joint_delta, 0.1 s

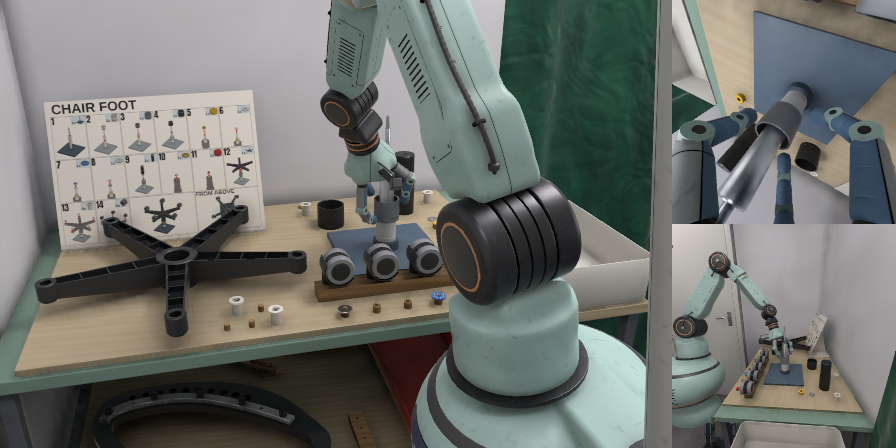R joints 83 24 118 -33 24 -36, -57 -511 127, -34 -33 -88, 92 -32 -23, 68, tips 0 -42 146, 36 21 146, -37 21 147. Torso joints 216. Base. Camera 294 576 581, -21 -89 -40, -97 24 -2

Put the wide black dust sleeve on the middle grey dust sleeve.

R481475502520527494508t500496500i504502500m497502499 B500500500
